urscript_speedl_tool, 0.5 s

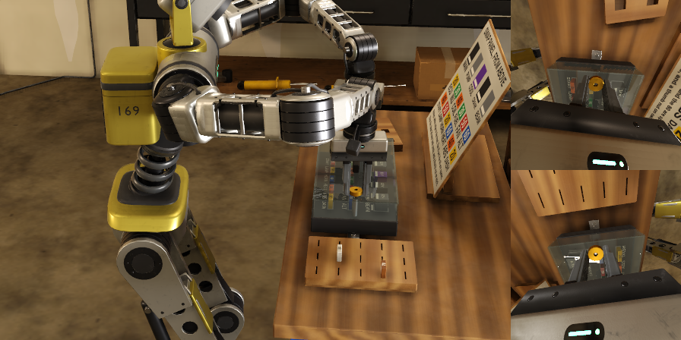R 204 813 1499, 0 100 0, -100 0 1, 27. L 235 813 1779, 0 100 0, 96 0 -26, 25. Base. Camera 913, 0 46 89, 100 0 0

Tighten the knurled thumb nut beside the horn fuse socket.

speedl(in_tool([-0.002, 0.000, 0.000, 0.00, -0.01, 1.99]), a=5) # right
rq_move(255) # right
speedl(in_tool([0.000, 0.000, 0.000, 0.00, 0.00, 1.32]), a=5) # left
rq_move(255) # left
set_base([0.000, 0.000, 0.000])
